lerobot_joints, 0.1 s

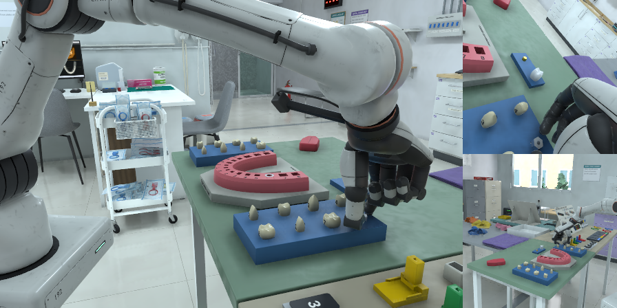R joints 12 31 78 19 73 -105, 723 -4 28, 0 0 -100, 55 83 0, 14, tips 24 41 155, 24 92 156, 9 62 106, -14 57 94, -30 56 85. Torso joints 355. Base. Camera 571 -543 301, -12 95 -28, 99 12 -2
{"j1.pos": 11.8, "j2.pos": 31.4, "j3.pos": 77.5, "j4.pos": 19.0, "j5.pos": 72.9, "j6.pos": -105.0, "grip.pos": 10, "thumb_x.pos": 24.0, "thumb_y.pos": 41.2, "thumb_z.pos": 155.0, "index_x.pos": 24.4, "index_y.pos": 91.7, "index_z.pos": 156.3, "middle_x.pos": 8.8, "middle_y.pos": 61.7, "middle_z.pos": 105.5, "ring_x.pos": -14.1, "ring_y.pos": 57.3, "ring_z.pos": 93.9, "little_x.pos": -30.4, "little_y.pos": 55.5, "little_z.pos": 84.8, "t1.pos": 354.8, "forward.pos": 0.0, "left.pos": 0.0, "turn_left.pos": 0.0}

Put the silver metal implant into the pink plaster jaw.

{"j1.pos": 11.8, "j2.pos": 31.6, "j3.pos": 78.2, "j4.pos": 19.5, "j5.pos": 72.1, "j6.pos": -105.3, "grip.pos": 11, "thumb_x.pos": 23.9, "thumb_y.pos": 41.2, "thumb_z.pos": 154.7, "index_x.pos": 24.0, "index_y.pos": 91.5, "index_z.pos": 156.2, "middle_x.pos": 8.7, "middle_y.pos": 61.6, "middle_z.pos": 105.8, "ring_x.pos": -14.2, "ring_y.pos": 57.5, "ring_z.pos": 94.0, "little_x.pos": -29.4, "little_y.pos": 55.4, "little_z.pos": 84.1, "t1.pos": 354.8, "forward.pos": 0.0, "left.pos": 0.0, "turn_left.pos": 0.0}
